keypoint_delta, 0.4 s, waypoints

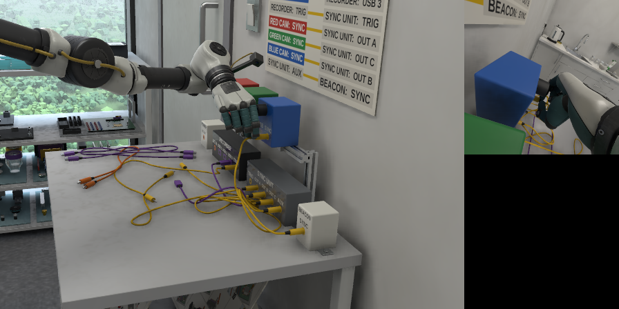R 55 334 1111, 30 93 -21, 25 -29 -93, 0, tips 15 38 107, 19 53 110, 6 44 68, -10 42 61, -22 40 55. Base. Camera 494, 1 31 95, 100 -3 0

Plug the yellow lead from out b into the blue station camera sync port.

R504493504504499506504499506t503512494i503486490m500500499r500500500l501500499 B500500500
